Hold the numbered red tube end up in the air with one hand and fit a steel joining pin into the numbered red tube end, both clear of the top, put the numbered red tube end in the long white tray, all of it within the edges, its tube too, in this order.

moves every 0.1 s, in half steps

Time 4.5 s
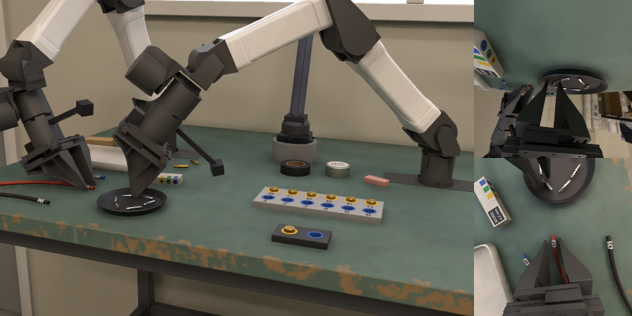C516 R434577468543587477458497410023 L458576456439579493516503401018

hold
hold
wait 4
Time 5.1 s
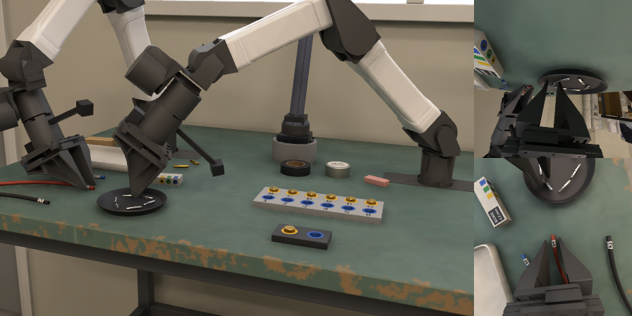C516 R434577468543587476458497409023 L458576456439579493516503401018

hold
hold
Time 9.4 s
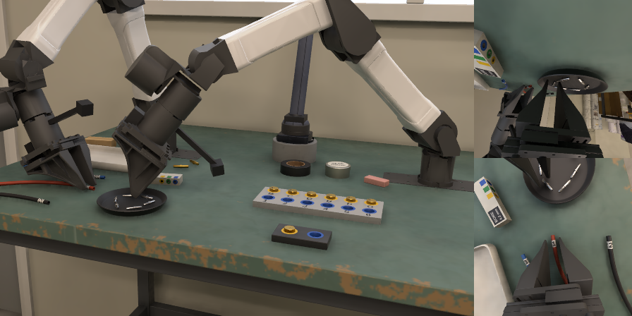C516 R434577468543587476458497409023 L458576456439579493516503401018

hold
hold
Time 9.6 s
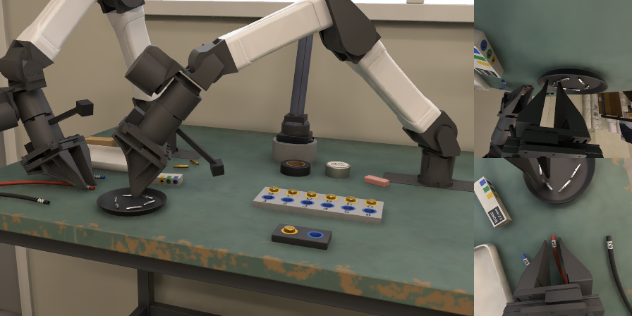C516 R434577468543587476458497409023 L458576456439579493516503401018

hold
hold
hold
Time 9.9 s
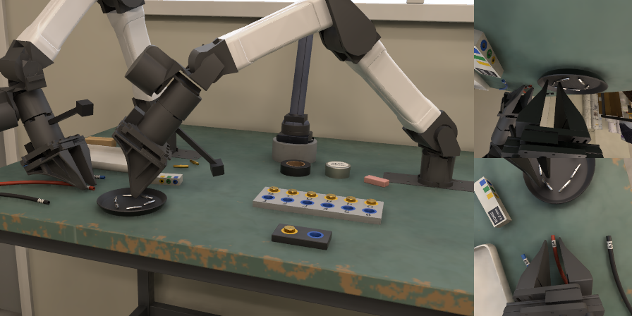C516 R434577468543587476458497409023 L458576456439579493516503401018

hold
hold
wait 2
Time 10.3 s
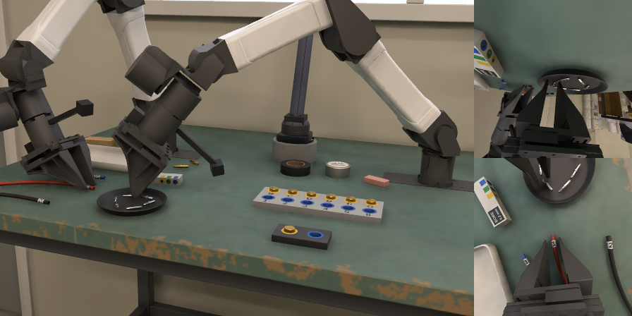C516 R434577468543587476458497409023 L458576456439579493516503401018

hold
hold
hold
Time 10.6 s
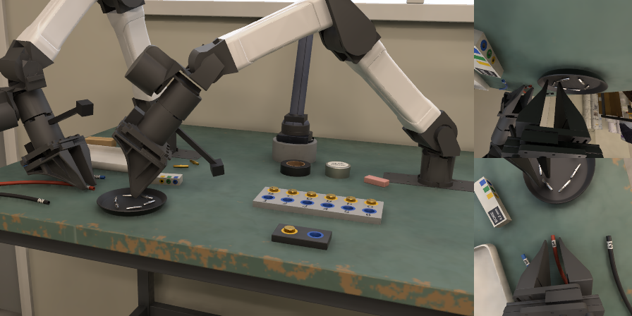C516 R434577468543587476458497409023 L458576456439579493516503401018

hold
hold
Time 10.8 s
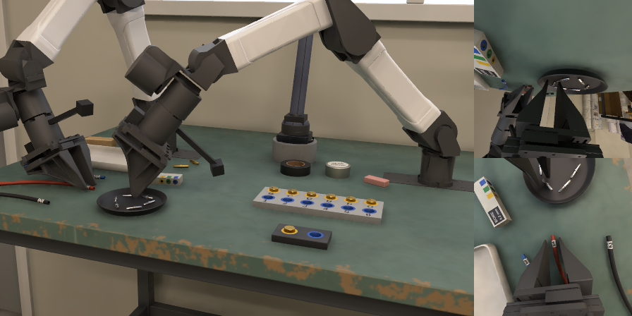C516 R434577468543587476458497409023 L458576456439579493516503401018

hold
hold
hold
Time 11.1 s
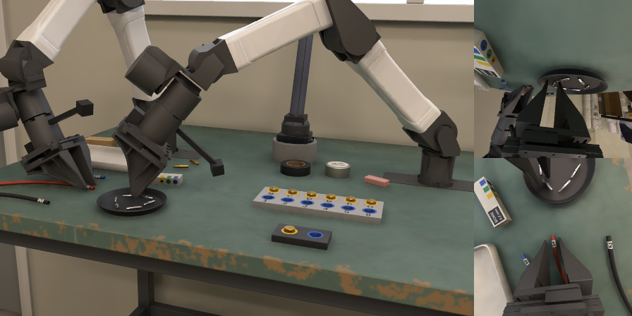C516 R434577468543587476458497409023 L458576456439579493516503401018

hold
hold
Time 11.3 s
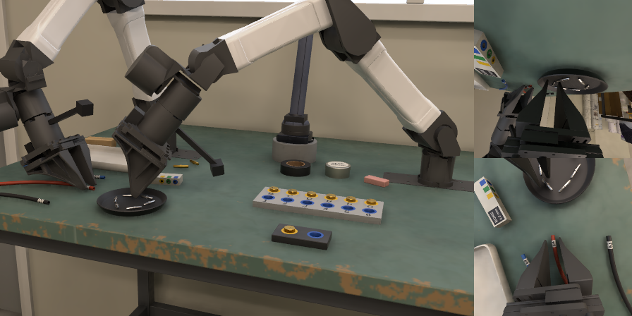C516 R434577468543587476458497409023 L458576456439579493516503401018

hold
hold
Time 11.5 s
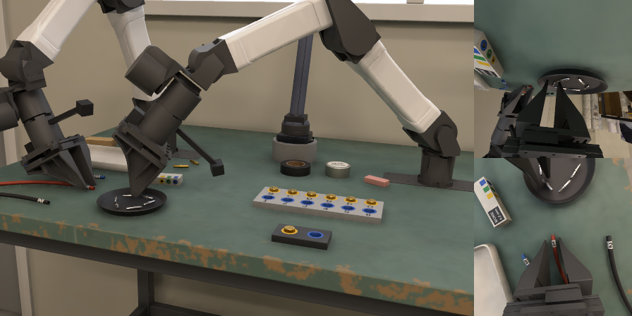C516 R434577468543587476458497409023 L458576456439579493516503401018

hold
hold
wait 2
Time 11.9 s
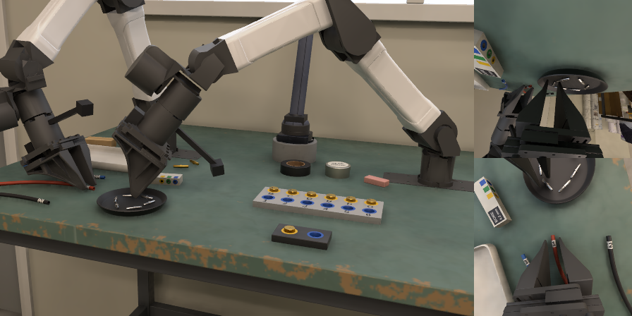C516 R434577468543587476458497409023 L458576456439579493516503401018

R502506500500500498497
hold
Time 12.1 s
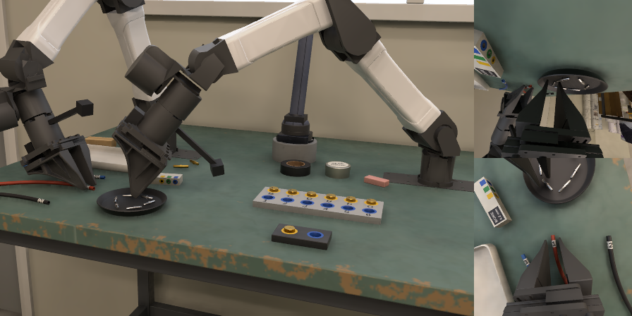C516 R434577468544587476457497410020 L458576456439579493516503401018

R504506500498498500497
R502506500
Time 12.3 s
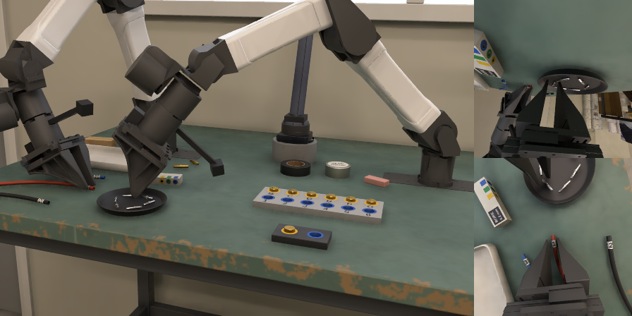C516 R434577468544587476458496410017 L458576456439579493516503401018

R504506500500500500497
hold
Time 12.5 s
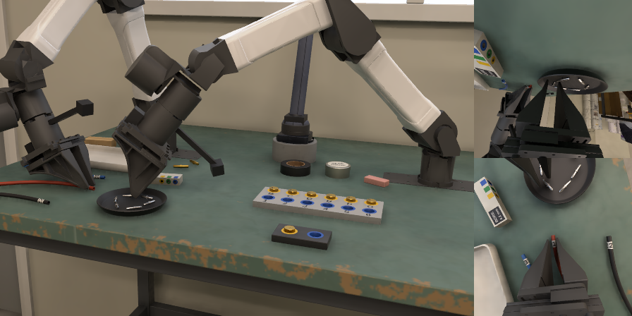C516 R434577468544587476458496409014 L458576456439579493516503401018

R502506500500500498497
hold
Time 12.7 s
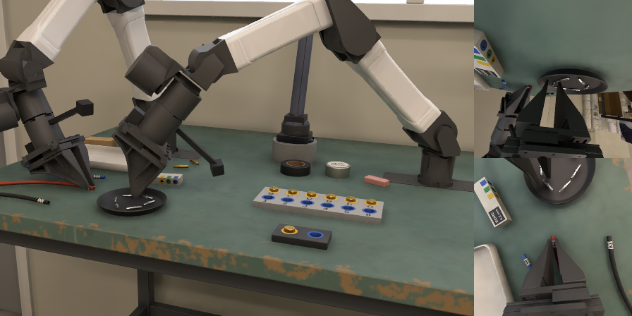C516 R434577468544587476457496410011 L458576456439579493516503401018

R502506500500498500497
hold
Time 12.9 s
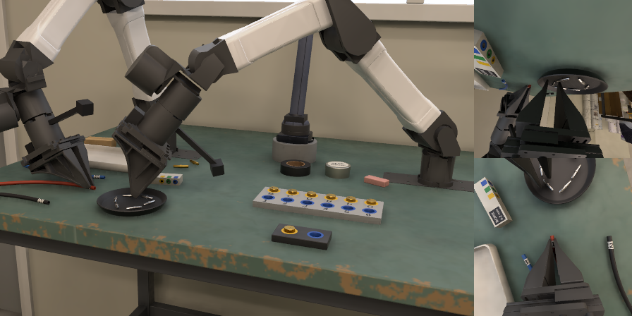C516 R435577468544587476458496409007 L458576456439579493516503401018

hold
R500506498500500500497
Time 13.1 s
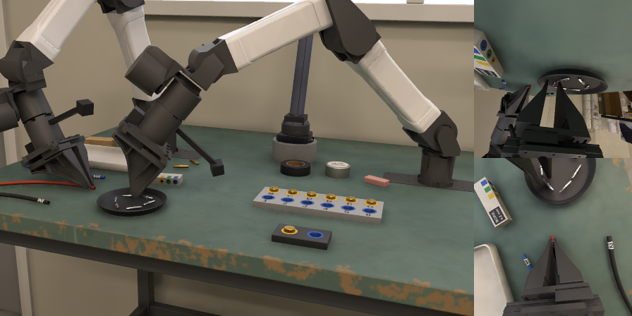C516 R435577468544587476458496409006 L458576456439579493516503401018

hold
hold
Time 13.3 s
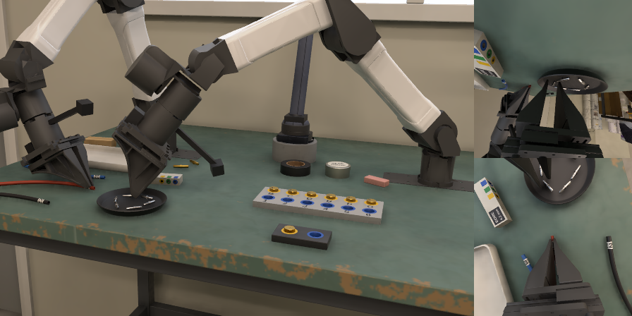C516 R435577468544586476458496409005 L458576456439579493516503401018

hold
hold
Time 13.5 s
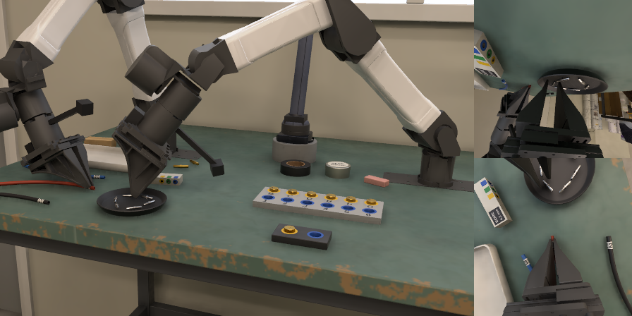C516 R435577468544586476458496409005 L458576456439579493516503401018

R500508500502500500508
hold
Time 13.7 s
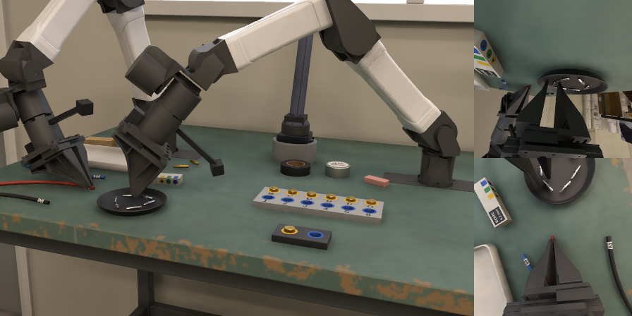C516 R435577468544586476458496409005 L458576456439579493516503401018

R500504500 L506514498500500496482
R500478496
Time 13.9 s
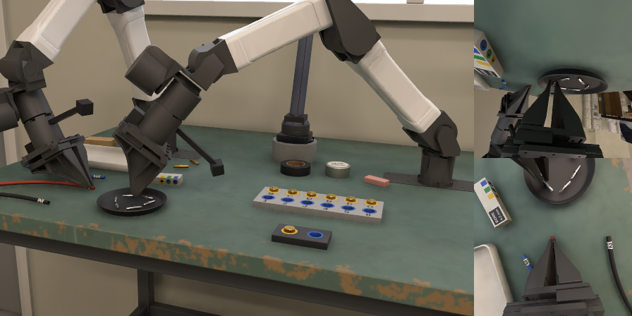C516 R435577468544586476458496409005 L458576455439579493516503401003

R500444494500500502500
R506412492492502508508 L506514500
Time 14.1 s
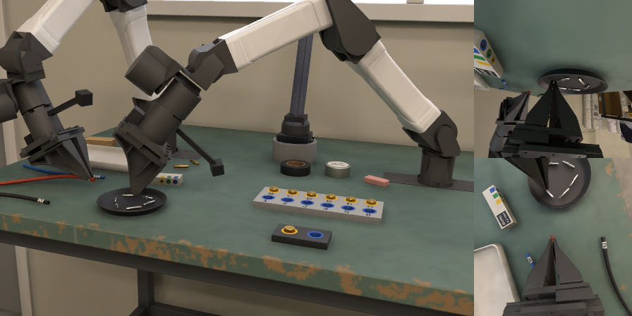C516 R435570467544586476458496410005 L458576456439579493515503401003

R514398493483504511500
R528404494473504516508
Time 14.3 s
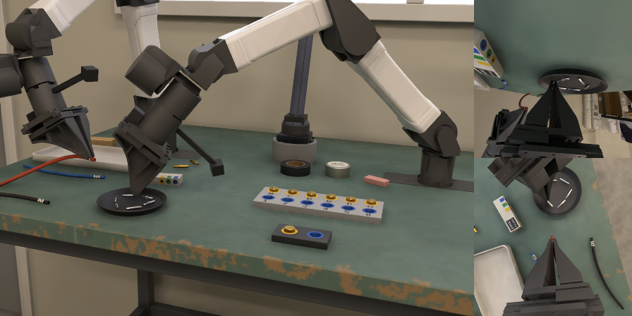C516 R437560467539587469457488411006 L458576456439579493516503401003

R540420494461506522500 L508512498
R550442495454508527500 L520490501500502496500
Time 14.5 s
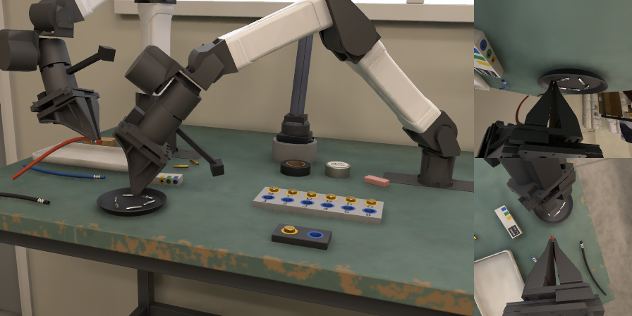C516 R441552466531584455457470415006 L458576455439579493516503401003

R554462493454508527500 L538460502498508496500
R559480485454508527500 L558432493496524500500
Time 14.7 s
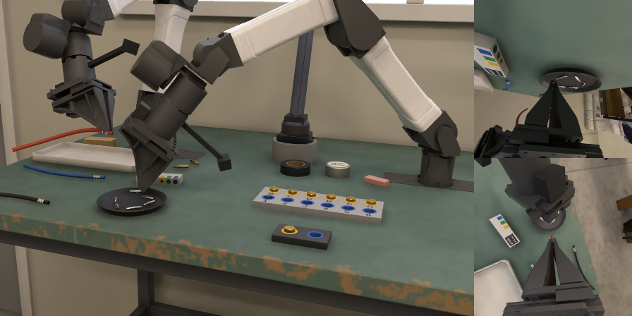C516 R447549465522578441458453422006 L463572456440580495511502401003

R559492481454508527500 L565414482492540504500
R555498481456508528500 L564408470488550507500
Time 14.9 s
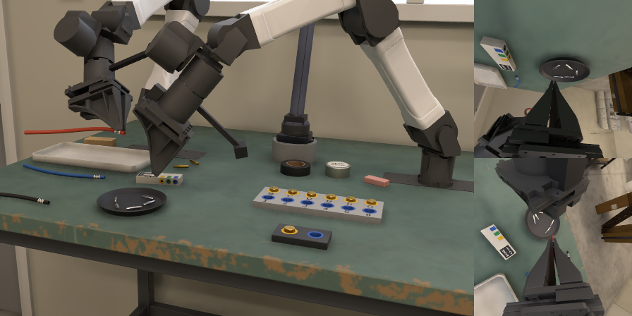C516 R453548463513570429462438432006 L469564453439579502496499400003

R551500481459508524500 L558410465486556507500
R541500480465508520500 L548430471488554505500
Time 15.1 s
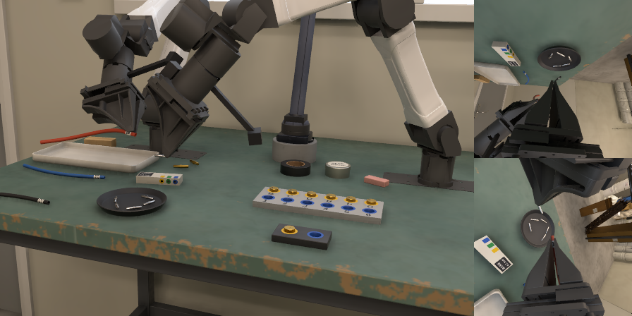C516 R457548462508562422465429440006 L473557450438578507481495402003

R535500480471506516500 L537452480490548501500
R529502482479504513500 L523468489492542502500
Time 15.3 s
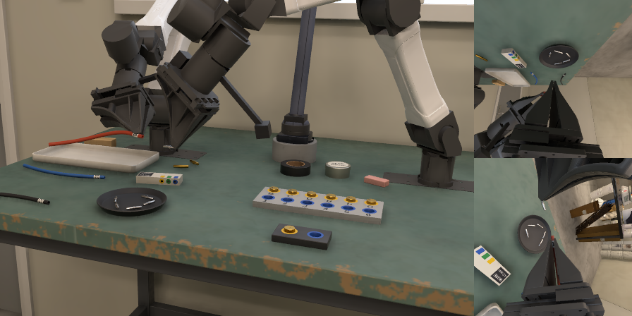C516 R460548460502554416468421448006 L477553448440578515465491407003

R525504483488502507500 L508476494494534502500
R517504489 L494486502496524504500
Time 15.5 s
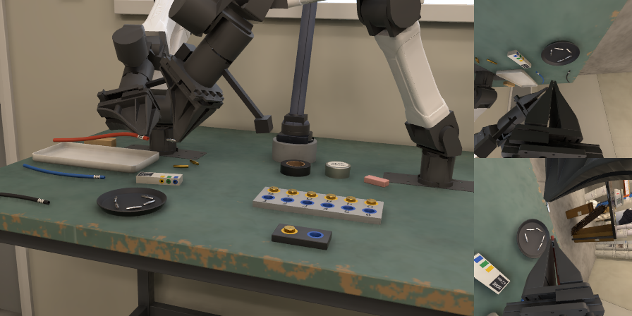C516 R463549458500550413469418452006 L478550448442578522452488413003

L485494511498516502500
L492500508
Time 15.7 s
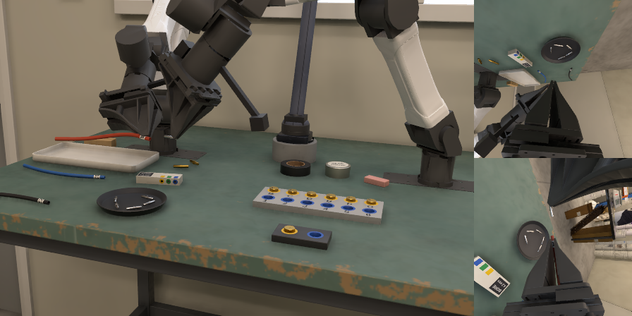C516 R464549457500550413470417453006 L477549448442578523448487415003

L496504506500504498500
hold
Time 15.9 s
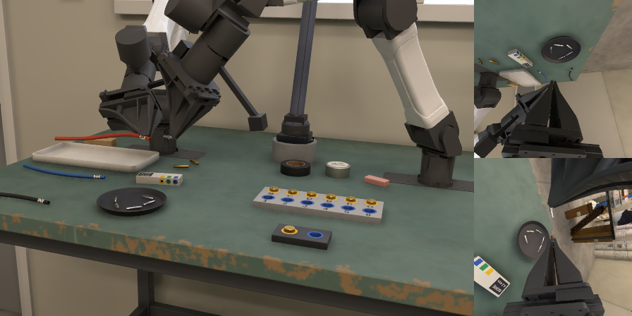C516 R464549457500550413470417452006 L477549448442578524448487416003

hold
R502498498 L492504506
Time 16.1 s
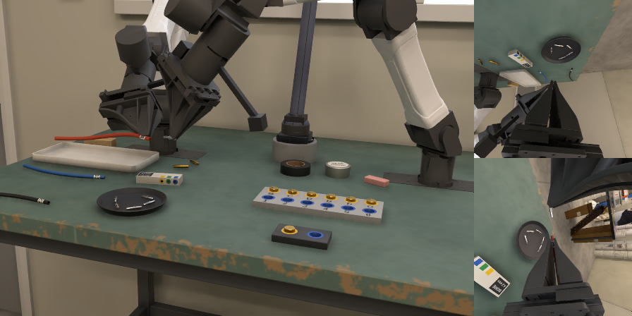C516 R464549457500550413470417452006 L477549448442578524448487416003

R506492496500498500500 L486506507500504502500
R508490494 L484508507
